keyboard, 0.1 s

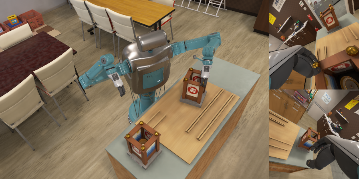R -181 946 884, 1 100 0, 42 0 -91, 35, tips 15 22 124, 24 72 125, 7 71 125. L 378 1047 1008, 0 100 0, 18 -1 98, 17, tips 16 -31 124, 23 -63 125, 6 -64 125. Base. Camera 2101, -7 73 68, 100 10 0

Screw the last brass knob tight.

L> e12 x15
